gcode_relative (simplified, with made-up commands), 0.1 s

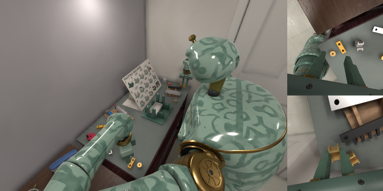R 300 -626 854, 0 0 -100, 100 9 0, 20. L 352 202 950, -1 0 -100, 77 -64 0, 41. Base. Camera 125 425 1514, 40 -69 -61, -88 -48 -3

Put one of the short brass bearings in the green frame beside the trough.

T1 G91 G1 X4.2 Y11.0 Z11.3 A-0.1 B-0.1 C-3.4 S12.3
